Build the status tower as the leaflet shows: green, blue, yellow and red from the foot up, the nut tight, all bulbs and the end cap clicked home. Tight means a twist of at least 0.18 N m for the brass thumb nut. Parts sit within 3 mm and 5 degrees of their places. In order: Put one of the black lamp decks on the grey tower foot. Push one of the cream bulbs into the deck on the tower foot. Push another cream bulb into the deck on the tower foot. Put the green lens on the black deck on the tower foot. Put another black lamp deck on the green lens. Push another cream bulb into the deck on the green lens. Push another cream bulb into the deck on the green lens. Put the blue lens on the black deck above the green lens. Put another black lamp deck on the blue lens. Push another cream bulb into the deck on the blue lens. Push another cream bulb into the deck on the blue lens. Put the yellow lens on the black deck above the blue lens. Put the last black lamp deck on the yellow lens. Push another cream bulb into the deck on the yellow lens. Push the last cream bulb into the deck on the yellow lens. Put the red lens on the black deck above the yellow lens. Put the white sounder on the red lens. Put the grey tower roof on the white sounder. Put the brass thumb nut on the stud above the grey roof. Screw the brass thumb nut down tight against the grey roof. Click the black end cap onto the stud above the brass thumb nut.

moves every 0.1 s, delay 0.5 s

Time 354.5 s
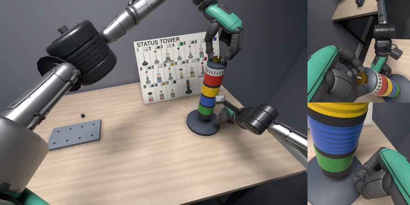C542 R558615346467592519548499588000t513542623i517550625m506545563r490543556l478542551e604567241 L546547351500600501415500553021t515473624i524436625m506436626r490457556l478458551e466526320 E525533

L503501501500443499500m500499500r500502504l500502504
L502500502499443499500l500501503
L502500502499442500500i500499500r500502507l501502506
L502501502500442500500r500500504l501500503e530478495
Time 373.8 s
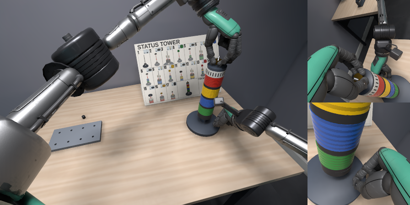C541 R558617347467592520548498588000t514543623i517550625m506545563r490543556l478542551e603568241 L546549352501600500417500555008t522462622i523443623m506434624r490459557l479459552e467528320 E525533

Lr500499500
Lt493487495m500510497
Li499504499
Lt496487495m500511496
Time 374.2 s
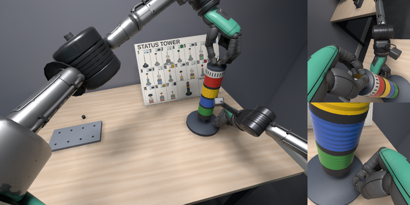C541 R558617347467592520548498588000t514543623i517550625m506545563r490543556l478542551e603568241 L546549352500600500417500556004t524460622i523444623m506435624r490458556l478458551e468528319 E525533

Lt495491497i500501499m500508497r500500501l500500501
Lt492504500i501492501m500500499r500502504l501502503
Lt491517502i501487502m500492500r500502508l501503505
Lt490519502i501485502m501491500r500501504l500501504
L502502503t489519502i500488501m501491501r500500502l500501503
Lt493511500m500496500r500500502
Rt504521491 Lt499503500i500497500m500499500l500500502
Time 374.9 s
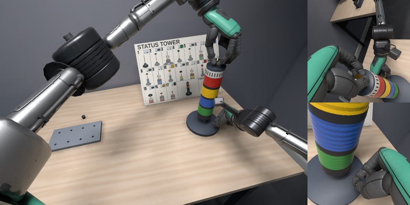C541 R558617347467592520548498588000t514543623i517550625m506545563r490543556l478542551e603568241 L546549352500600501417500556004t525460622i523445624m506436625r490457556l478458551e468528320 E525533

Lt501499500l501500502
Lt502497500r500500502
Ll501500502
Lr500501501
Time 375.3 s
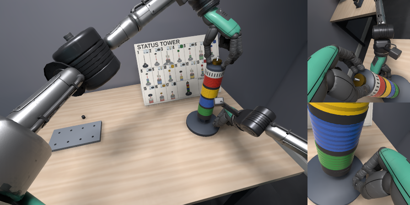C541 R558617347467592520548499588000t514543623i517550625m506545563r490543556l478542551e603568241 L546549352500600501417500556034t515478625i524430626m506427625r490459562l478460556e468528319 E525533

Lr500501501l500500501
hold
hold
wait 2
L502502503
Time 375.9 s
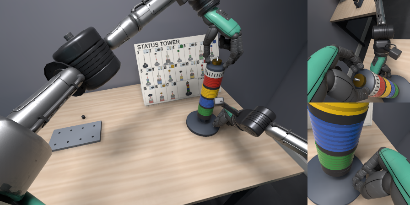C541 R558617347467592520548499588000t514543623i517550625m506545563r490543556l478542551e603568241 L546549352500600500417500556038t515480624i524427626m506426625r490460566l479461560e468528319 E525533

hold
L502502503
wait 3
L502501502500499500500i500501500m500501500
L502501503500498500500t501493499i500504499m500503499r500500499l500500499
L503501504500497500500t500497500i500503500m500502500r500499500l501500500
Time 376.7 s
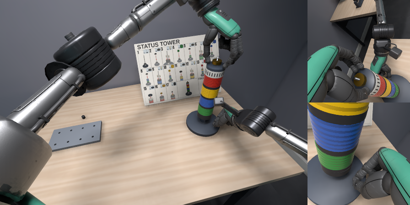C541 R558617347467592520548499588000t514543623i517550625m506545563r490543556l478542551e603568241 L546549352500600500417500556038t515480624i524427626m506426625r490460566l479461560e468528319 E525533

L504501505499493500500t500495500i500503500m500502500r500500499l501500500
L504501505499479500500t501489498i499505499m500505499r500500498l500499498
L502502504500464500500t500499500i500501500m500501500r500500501l499500500
L501501502500455499500t500501500i500499500r500500501l500500501
L501500500500453499500t500503500m500499501l500500501e459500503
L502501500500452499500t500503500
